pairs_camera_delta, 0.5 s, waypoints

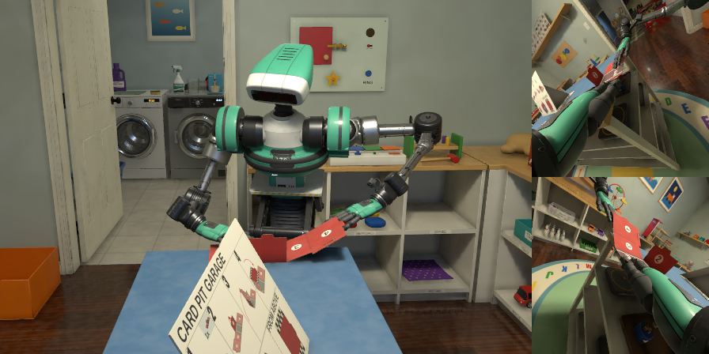R -105 246 1605, 38 91 19, 82 -24 -51, 30, tips 55 104 74, 27 144 96, 5 153 102, -17 145 97, -40 123 85. L 263 188 1621, -24 96 17, 90 15 40, 30, tips 55 -104 75, 26 -143 97, 4 -153 102, -18 -145 97, -40 -121 88. Camera 1366, 0 -97 -26

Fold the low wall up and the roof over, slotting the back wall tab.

R: position x=-1 y=+8 z=+5 rotation rx=+1.9 ry=-1.0 rz=+1.6 grip=-3 thumb thumb_x=+0 thumb_y=+1 thumb_z=+0 index index_x=+0 index_y=+0 index_z=+0 middle middle_x=-1 middle_y=-6 middle_z=+6 ring ring_x=+2 ring_y=-10 ring_z=+10 little little_x=+1 little_y=+0 little_z=+0 | L: position x=-81 y=-74 z=-46 rotation rx=-0.2 ry=+0.8 rz=+0.4 grip=+1 thumb thumb_x=+0 thumb_y=+0 thumb_z=+0 index index_x=+0 index_y=+1 index_z=+1 middle middle_x=+0 middle_y=+0 middle_z=+0 ring ring_x=+1 ring_y=+0 ring_z=+0 little little_x=+0 little_y=+1 little_z=+0
